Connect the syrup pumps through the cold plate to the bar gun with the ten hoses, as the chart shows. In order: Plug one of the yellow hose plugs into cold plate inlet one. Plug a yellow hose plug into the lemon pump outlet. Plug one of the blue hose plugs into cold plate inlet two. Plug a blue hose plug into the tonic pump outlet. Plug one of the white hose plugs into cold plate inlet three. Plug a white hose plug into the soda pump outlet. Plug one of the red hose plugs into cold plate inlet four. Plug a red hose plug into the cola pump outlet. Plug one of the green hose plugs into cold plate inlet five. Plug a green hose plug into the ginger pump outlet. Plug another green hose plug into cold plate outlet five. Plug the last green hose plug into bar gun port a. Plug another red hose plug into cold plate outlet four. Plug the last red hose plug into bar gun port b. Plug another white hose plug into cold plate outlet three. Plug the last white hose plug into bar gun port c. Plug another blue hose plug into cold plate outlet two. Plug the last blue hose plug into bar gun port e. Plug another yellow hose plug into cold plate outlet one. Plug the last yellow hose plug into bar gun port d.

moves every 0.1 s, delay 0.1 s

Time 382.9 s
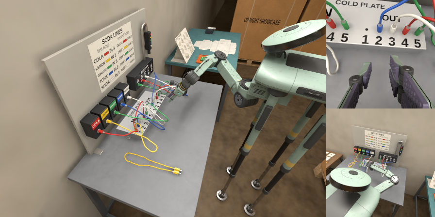C542 R514692494451585522531493595032e602647550

R531499557493500482500e538511513
R531500557493500482500e533508509
R531500559493500481524e526506506
R531501558493500481500e520505504
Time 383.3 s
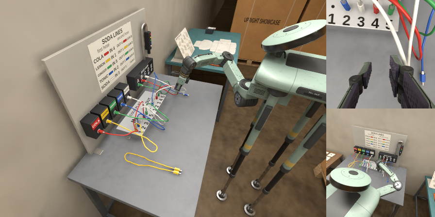C542 R529690521478597511528496596032e621652556

R531503557493500482500e516501502
R530510554493500482500e514492499
R527518549494500483500e507494499
R518529533496500486500e499505501
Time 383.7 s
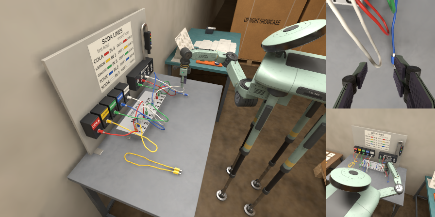C542 R542693544504600500526499596055e627651556

R509536516497500491500e495514503
R502531504
R500519501500500499500
R500508500
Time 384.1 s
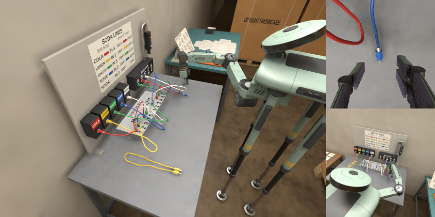C542 R545706550515599496526500597056e625656558

hold
hold
R500500500
hold
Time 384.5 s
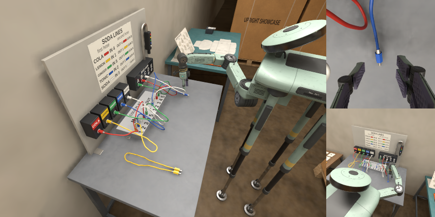C542 R545707550515599496526500597056e625657558

hold
hold
R500501500
hold
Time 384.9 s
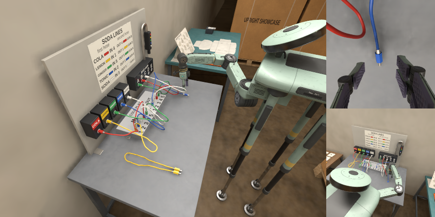C542 R545707550515599496526500597056e626657558

hold
hold
hold
R500506499501499502476
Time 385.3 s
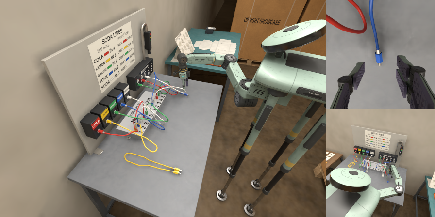C542 R545707550515599496526500597056e626657558

R500513498501497505500
R500520498502495508500e516512503
R501524497502494509500e520514503
R501523497502495508500e516514502
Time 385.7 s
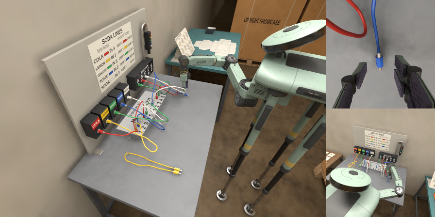C542 R545712550509600498522500597045e629660559

R500520498501497506500
R499515499
R500512500500499501500
R500508500
